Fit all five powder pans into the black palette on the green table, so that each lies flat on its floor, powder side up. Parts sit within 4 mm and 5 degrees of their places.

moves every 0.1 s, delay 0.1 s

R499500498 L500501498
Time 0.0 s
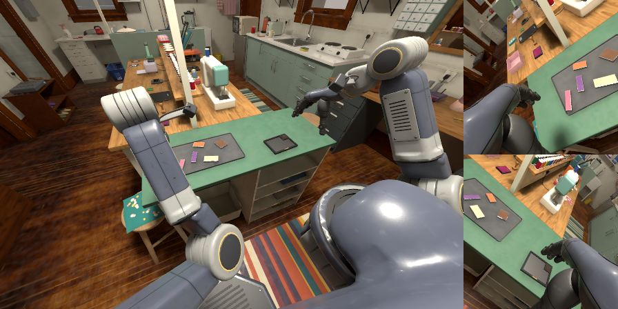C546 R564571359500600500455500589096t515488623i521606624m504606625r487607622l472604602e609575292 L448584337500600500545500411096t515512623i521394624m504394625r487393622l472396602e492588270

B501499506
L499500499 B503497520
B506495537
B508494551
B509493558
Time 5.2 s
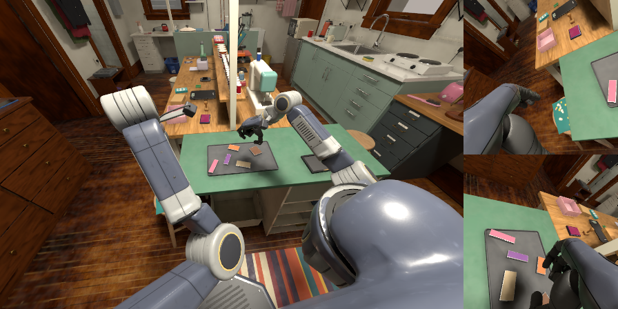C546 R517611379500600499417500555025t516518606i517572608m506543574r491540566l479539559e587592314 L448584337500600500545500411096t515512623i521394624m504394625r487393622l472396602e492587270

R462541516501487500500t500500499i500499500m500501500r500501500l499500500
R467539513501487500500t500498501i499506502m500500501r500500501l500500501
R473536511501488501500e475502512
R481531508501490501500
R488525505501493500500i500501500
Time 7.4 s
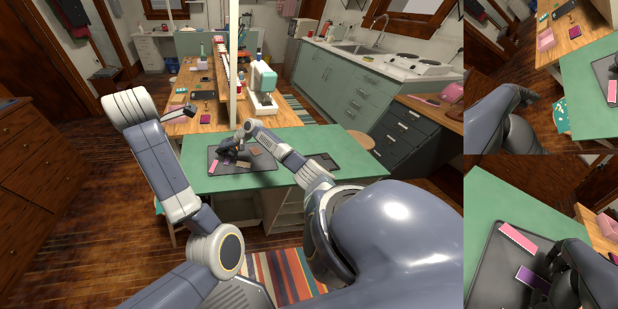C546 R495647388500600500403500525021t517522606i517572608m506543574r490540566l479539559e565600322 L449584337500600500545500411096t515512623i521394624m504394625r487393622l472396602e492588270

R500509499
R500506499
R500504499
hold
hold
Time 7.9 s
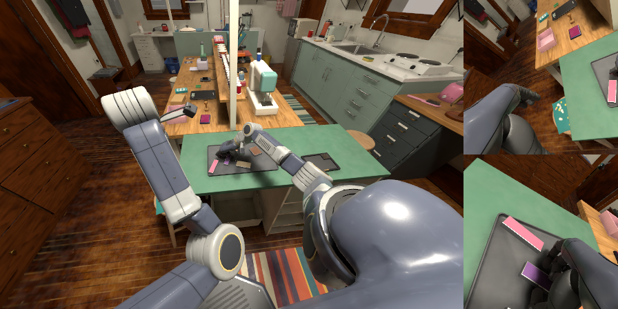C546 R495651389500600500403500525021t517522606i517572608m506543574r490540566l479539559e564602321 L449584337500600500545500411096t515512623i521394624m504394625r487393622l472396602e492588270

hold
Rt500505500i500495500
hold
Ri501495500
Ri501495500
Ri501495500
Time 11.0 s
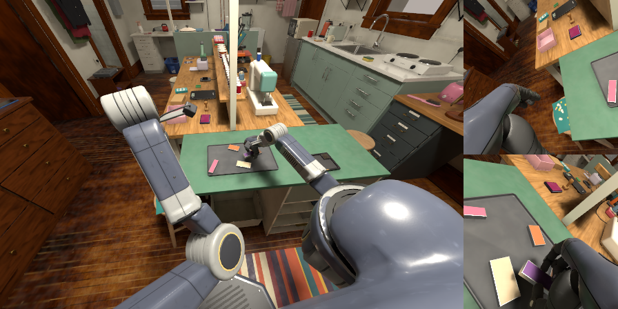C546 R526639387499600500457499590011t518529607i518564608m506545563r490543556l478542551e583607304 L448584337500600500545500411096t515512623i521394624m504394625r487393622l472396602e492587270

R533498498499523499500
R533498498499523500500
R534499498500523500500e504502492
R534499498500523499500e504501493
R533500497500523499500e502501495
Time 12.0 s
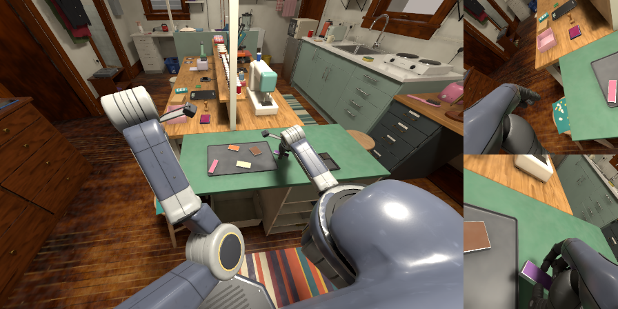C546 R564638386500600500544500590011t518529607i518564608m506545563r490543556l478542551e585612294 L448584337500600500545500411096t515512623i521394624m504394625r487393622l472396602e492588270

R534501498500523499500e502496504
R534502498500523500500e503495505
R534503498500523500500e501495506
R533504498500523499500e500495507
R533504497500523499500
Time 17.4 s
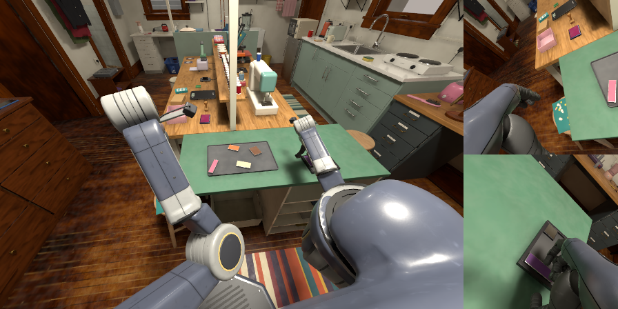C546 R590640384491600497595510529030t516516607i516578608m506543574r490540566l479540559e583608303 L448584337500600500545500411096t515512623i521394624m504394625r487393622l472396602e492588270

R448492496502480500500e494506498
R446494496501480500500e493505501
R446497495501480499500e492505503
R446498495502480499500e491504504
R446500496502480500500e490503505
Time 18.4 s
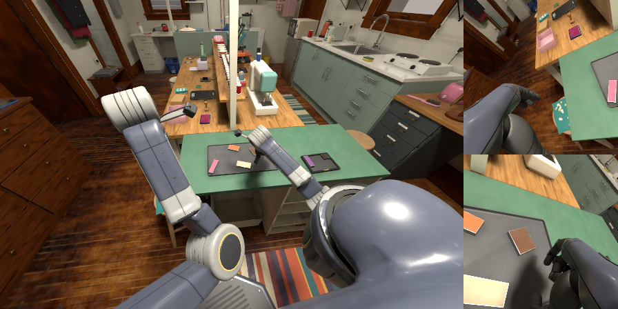C546 R532638381497600498548503588030t516516607i516578608m506543574r490540566l478539560e574613305 L449584337500600500545500411096t515512623i521394624m504394625r487393622l472396602e492588270

R463510496502483499500
R471511497501487499500
R480511498501491499500
R489510498501495500500
R496507498
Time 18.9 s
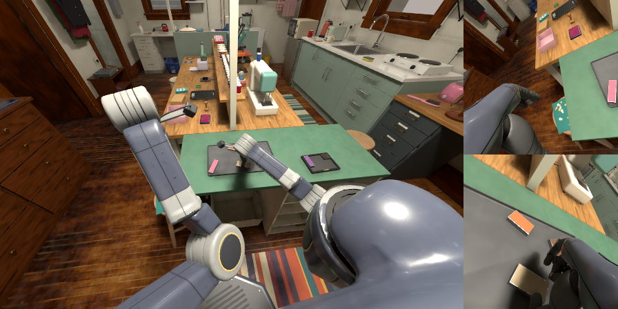C546 R516643380501600500524500597030t516516607i516578608m506543574r490540566l478539560e570614307 L449584337500600500545500411096t515512623i521394624m504394625r487393622l472396602e492588270

R499503499500499500500
hold
hold
hold
R501505498
R501510498500501501500
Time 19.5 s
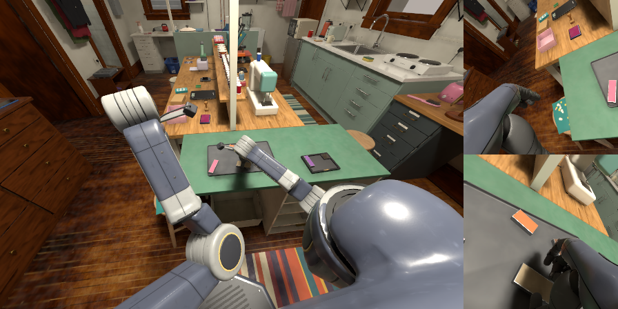C546 R515645380501600500523500597030t516516607i516578608m506543574r490540566l478539560e569614307 L449584337500600500545500411096t515512623i521394624m504394625r487393622l472396602e492588270

R501511498
R501511499
R501510499
R500507499501500500500
R500504499e502498501
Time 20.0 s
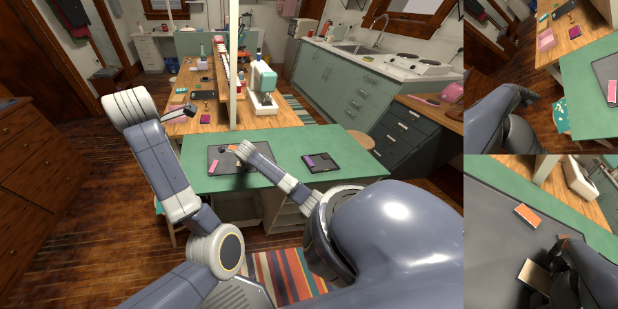C546 R516650380500600500524500597030t516516607i516578608m506543574r490540566l478539560e569617304 L449584337500600500545500411096t515512623i521394624m504394625r487393622l472396602e492588270

R500503499
hold
hold
hold
Rt501505500i501496500
hold
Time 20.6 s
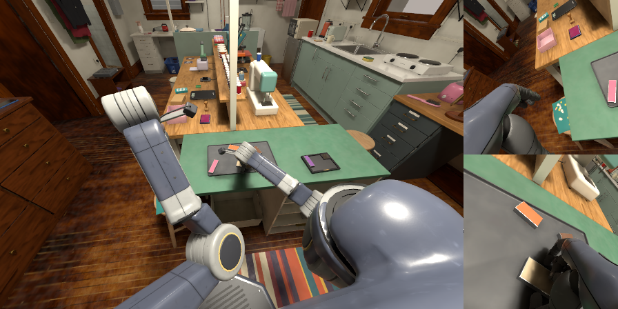C546 R516651380500600500524500597030t516516607i516578608m506543574r490540566l478539560e570617304 L449584337500600500545500411096t515512623i521394624m504394625r487393622l472396602e492588270

Ri501495500
Rt500503500i500495500
Ri500495500
Ri500495500
Rt500499499i500498499
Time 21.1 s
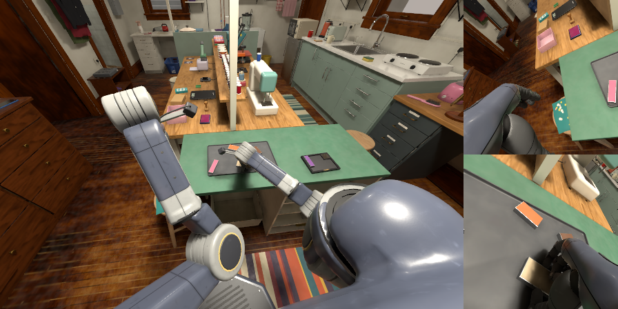C546 R516651380500600500524500597021t516522607i517571608m506543574r490540566l478539560e570617304 L449584337500600500545500411096t515512623i521394624m504394625r487393622l472396602e492588270

Rt500504498i501494497m500500498r500501498l501501498
Rt501510497i502490496m500500497r500500497
Rt501512497i502489496m500500497l501501497
Rt501512497i502488496m500500497r500500497l501500497
Rt501513496i502487495m500500497r500500497
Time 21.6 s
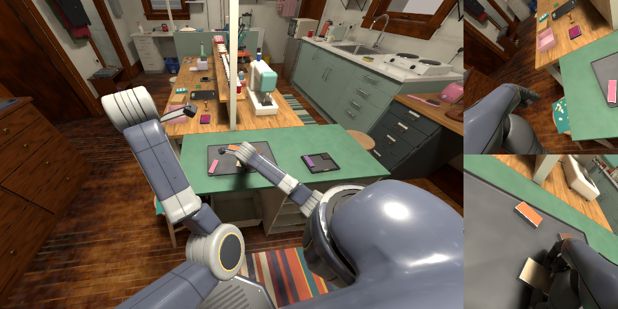C546 R516651380500600500524500597020t516522607i517569608m506543570r490540563l479540557e570617304 L449584337500600500545500411096t515512623i521394624m504394625r487393622l472396602e492588270

Rm500500497r500500497l500500498
Rm500500497r500500497l500500498
hold
R499497498m500500497r500501497l500501498
R499492498
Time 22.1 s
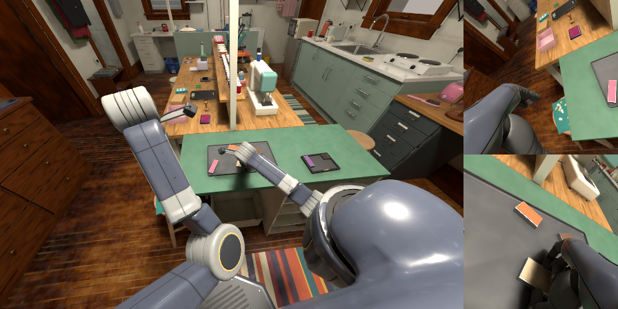C546 R516651380500600500524500597019t517522607i517569608m506544567r490540559l479540554e570616304 L449584337500600500545500411096t515512623i521394624m504394625r487393622l472396602e492588270

R504487500500499500500m500500497l500501498
R512482500500498500500
R523481501500496500500m500501498r500501499l500501498
R536483503500495500500e522493491
R546486505500494500500e527493485
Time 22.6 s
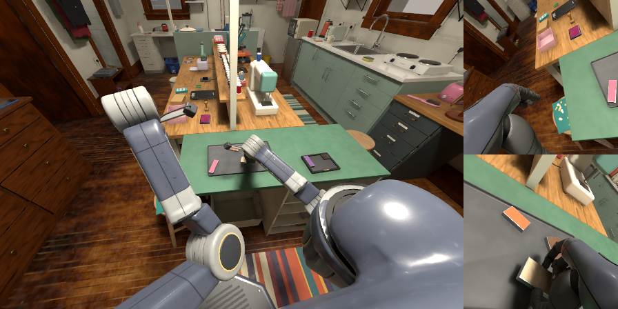C546 R523643380500600500519500598020t517522607i517569608m506544563r490541557l478541551e573615303 L449584337500600500545500411096t515512623i521394624m504394625r487393622l472396602e492588270

R553490505500493500500m500501500r499501499e527494481
R558492506500493500500e526493479
R559494506500494500500e523492480
R559496506500494500500e521491483
R558497506500493500500e519490485
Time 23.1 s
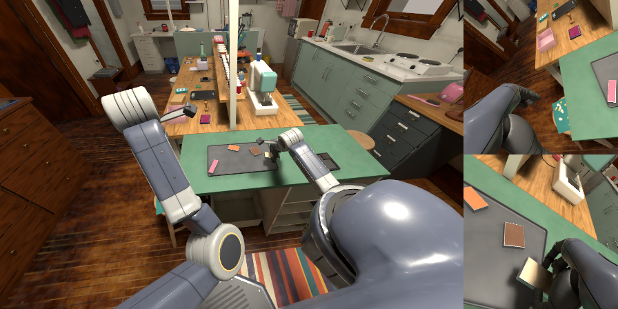C546 R554638384500600500507500600020t517522607i517569608m506545563r490542556l478542551e587612292 L448585337500600500545500411096t515512623i521394624m504394625r487393622l472396602e492588270

R558499506501493500500e517489488
R559500506501494500500e516487491
R559502506500494500500
R559503506500494499500
R555505505501493499500
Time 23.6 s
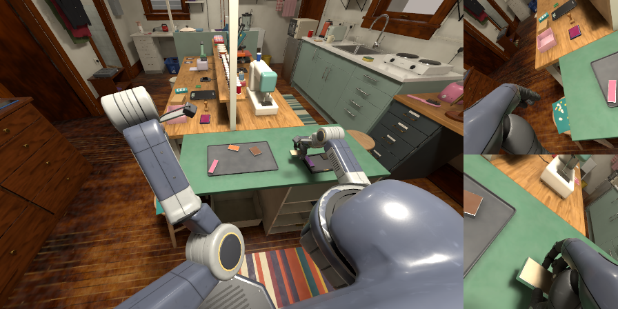C546 R587638388499600500494500600020t517522607i517569608m506545563r490542556l478542551e596605286 L448584337500600500545500411096t515512623i521394624m504394625r487393622l472396602e491588270

R549506504501493500500
R541507504500494500500
R532509503500496499500
R523509502501497499500
R513509500e501495505
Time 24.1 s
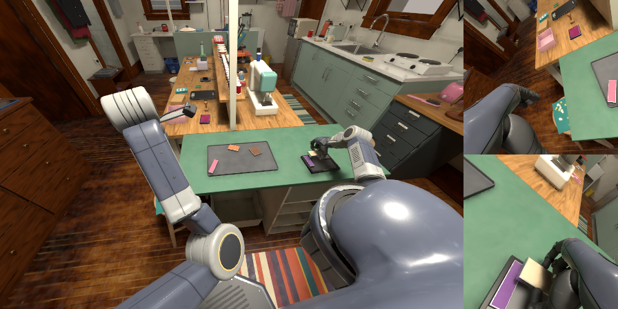C546 R610643391499600500484500599020t517522607i517569608m506545563r490542556l478542551e599600290 L448585337500600500545500411096t515512623i521394624m504394625r487393622l472396602e491588270

R506506499
hold
hold
hold
R499501498499501497500
R500501498497501495500
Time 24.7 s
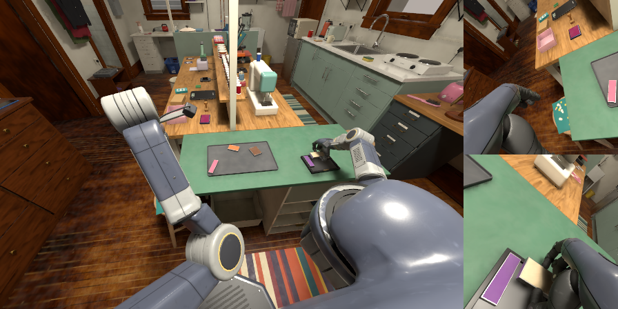C546 R613645391500600500483499599020t517522607i517569608m506545563r490542556l478542551e599599291 L448585337500600500545500411096t515512623i521394624m504394625r487393622l472396602e491588270

R500503499497501496500
R500505499498501497500
R500507498
R499506498
R499505499
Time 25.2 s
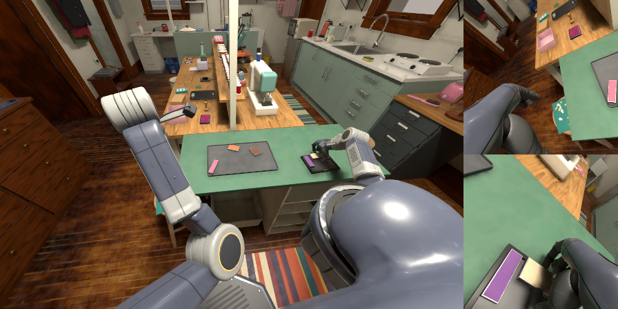C546 R614647391506600496485505599020t517522607i517569608m506545563r490542556l478542551e599599292 L448585337500600500545500411096t515512623i521394624m504394625r487393622l472396602e491588270

R499503499
R498501499
R497500498
hold
R498500498
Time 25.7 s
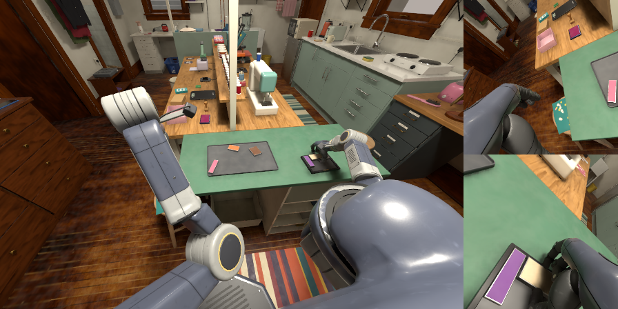C546 R613649391506600496485505599020t517522607i517569608m506545563r490542556l478542551e598599292 L448585337500600500545500411096t515512623i521394624m504394625r487393622l472396602e491588270

hold
hold
hold
R500500499501500500500
R500502498507500501500
R500503497513500502500
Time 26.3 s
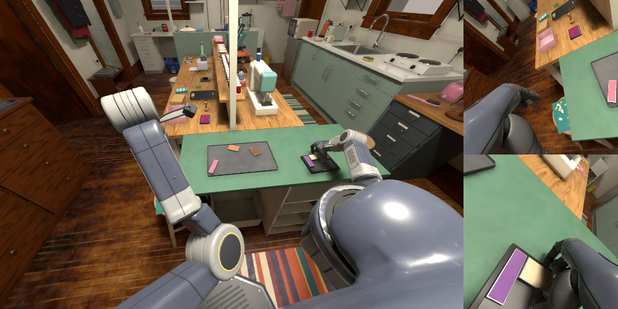C546 R612649390506600497485504599020t517522607i517569608m506545563r490542556l478542551e598600291 L448585337500600500545500411096t515512623i521394624m504394625r487393622l472396602e491588270

R501503497510500502500
R500503498
R499502500
R499501502
hold
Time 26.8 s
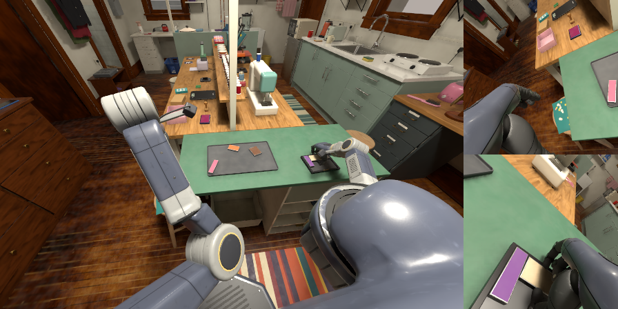C546 R613650391504599509485491598020t517522607i517569608m506545563r490542556l478542551e596605286 L448585337500600500545500411096t515512623i521394624m504394625r487393622l472396602e491588270

R499501501
hold
R500501499
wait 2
Rt501507498i501493498
Rt501500500i500499500
Rt500498500i500501500
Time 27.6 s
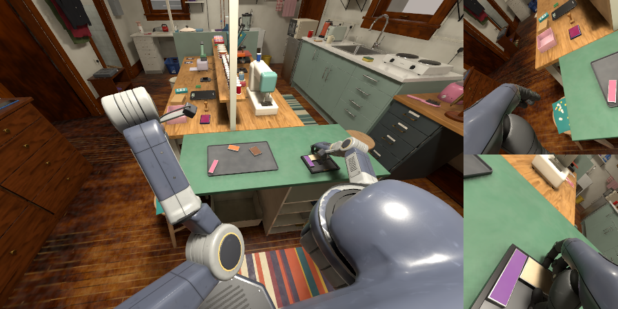C546 R613650391504599510485491598020t517522607i517569608m506545563r490542556l478542551e596605287 L448585337500600500545500411096t515512623i521394624m504394625r487393622l472396602e492588270

Rt499497500i499503500
Rt499496500i500504500
Rt499497500
Rt500499500i500504501
hold
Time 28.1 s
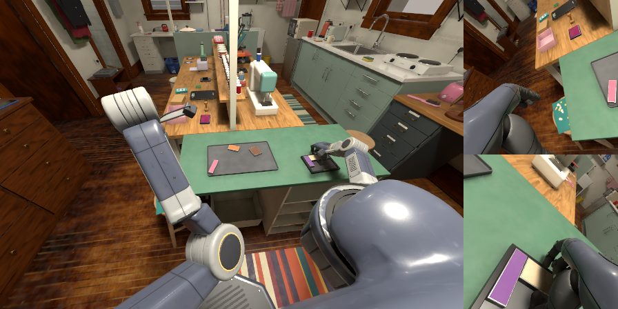C546 R613650391504599509485491598026t516518607i517573607m506545563r490542556l478542551e596605287 L448585337500600500545500411096t515512623i521394624m504394625r487393622l472396602e491588270

Ri499503501
R499500499
hold
R500500499
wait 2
R500495499t499497500i499505500m500499505r500500503l501498504
R498489499m500498507r500499504l500499503
R491483500500502500500t500498500i500503500m500498507r500498507l501498506e506494500
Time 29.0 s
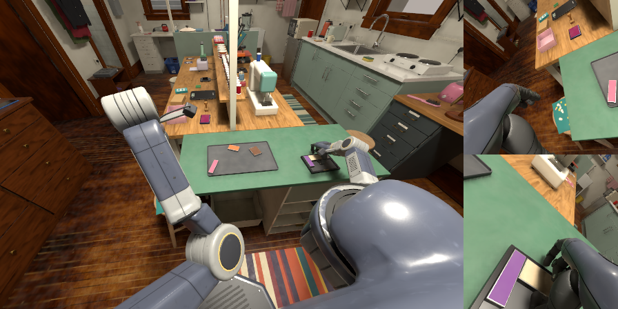C546 R613649391504599509485491598030t516517607i516578608m506544565r490542558l478541552e596605287 L448585337500600500545500411096t515512623i521394624m504394625r487393622l472396602e491588270

R482481502499503501500i500499500m500500506
R470483504499505501500m500500505r500500504l500500503
R458486506499506501500r500500502l500500502
R448489507499506501500r500500502l500500502
R443491509499506501500
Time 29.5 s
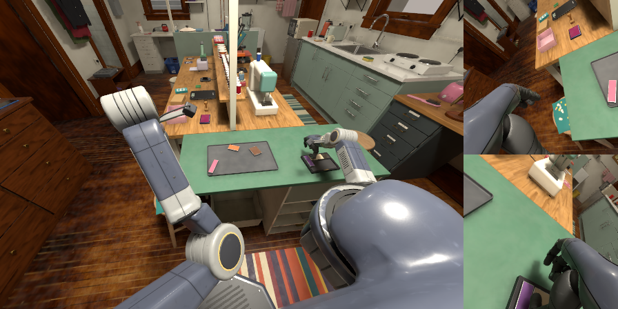C546 R597640394503600508493493600030t516516607i516578608m506543574r490541564l478540558e597604287 L448584337500600500545500411096t515512623i521394624m504394625r487393622l472396602e491588270

R441494509499507501500r500500502e490500519
R441495509499507501500
R442496509499507501500
R441498509499507501500
R441499509499507501500e479496530
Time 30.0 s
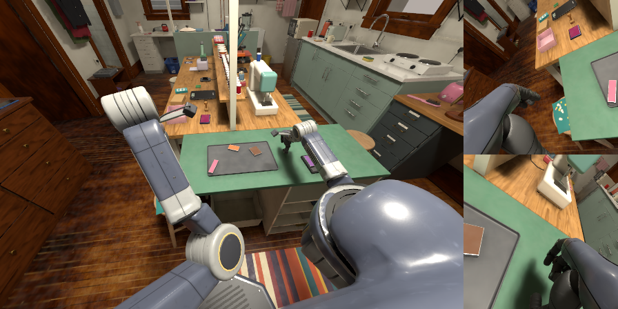C546 R565637400502600505506495600030t516516607i516578608m506543574r490540566l478539559e590605297 L448584337500600500545500411096t515512623i521394624m504394625r487393622l472396602e492588270

R441500509499506501500e477494532
R441501509499506501500e472494532
R441502509499507501500e467493532
R441503509499507500500e463491531
R442505508499507500500e460490529
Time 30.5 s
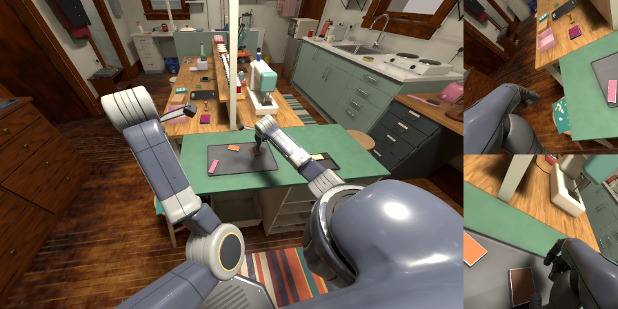C546 R532637405501600502519497598030t516516607i516578608m506543574r490540566l478539559e576603314 L448584337500600500545500411096t515512623i521394624m504394625r487393622l472396602e492588270

R447507507499507501500e460490524
R454508507499506501500e462490520
R464509505500505500500
R473510503500503500500
R483510501500502501500
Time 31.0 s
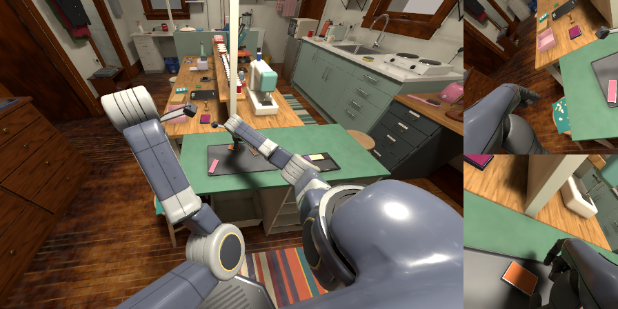C546 R507641410501600500530499595030t516516607i516578608m506543574r490540566l478539559e555598326 L449584337500600500545500411096t515512623i521394624m504394625r487393622l472396602e492588270

R491508500
R496505500
R499502499
hold
hold
R500505499
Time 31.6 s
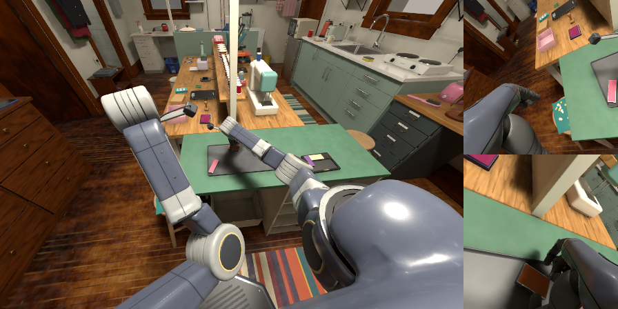C546 R503644410500600500531500595030t516516607i516578608m506543574r490540566l478539559e550598327 L449584337500600500545500411096t515512623i521394624m504394625r487393622l472396602e492588270

R501510500
R501512500
R501511499
R500509499
R499507499
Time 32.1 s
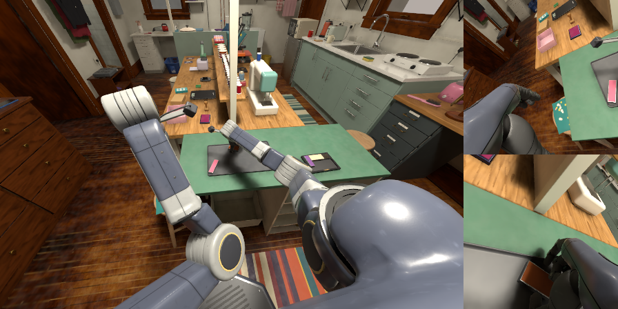C546 R504649411500600500531500595030t516516607i516578608m506543574r490540566l478539559e550599327 L449584337500600500545500411096t515512623i521394624m504394625r487393622l472396602e492587270

R500504499
R500502499
R500501499
hold
R500500498
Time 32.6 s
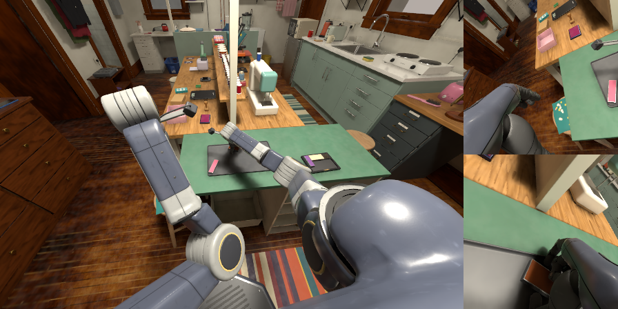C546 R504651411500600500531500595030t516516607i516578608m506543574r490540566l478539559e549600326 L449584337500600500545500411096t515512623i521394624m504394625r487393622l472396602e492588270

hold
Rt500503499i500497499
Rt500504499i500496499
Rt501505500i501495500
Rt501505500i501495500
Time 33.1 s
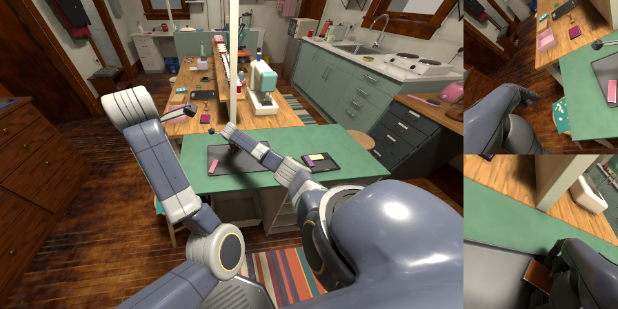C546 R504651411500600500531500595026t516519606i516575607m506543574r490540566l478539559e549600326 L449584337500600500545500411096t515512623i521394624m504394625r487393622l472396602e492588270

Ri501495500
Ri500495500
Rt500499500i500498500
Rt500504499i501495498m500500498r500500498l501500499
Rt500509497i502491496m500500497r500500497l501500497
Rt501511496i502490495m500500497
